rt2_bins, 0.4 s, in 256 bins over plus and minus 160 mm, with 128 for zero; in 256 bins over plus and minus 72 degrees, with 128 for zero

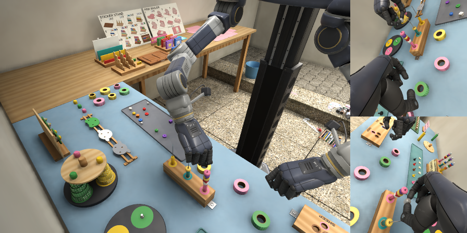R 584 107 961, 0 2 -100, 16 99 2, 2, tips 18 33 106, 18 57 108, 7 44 66, -10 42 59, -21 40 54. L 473 321 942, 1 -2 -100, -66 75 -3, 13, tips 18 -27 107, 17 -67 108, 7 -44 74, -10 -40 66, -21 -39 59. Base. Camera 907 356 1444, -53 -58 -62, -74 67 0

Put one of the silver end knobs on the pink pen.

0 134 156 128 128 128 129 254 128 128 128 128 128 128 128 128 128 128 128 128 128 128 128 128 128 128 128 128 128 219 128 128 128 128 128 128 128 128 128 128 128 128 128 128 128 128 128 128
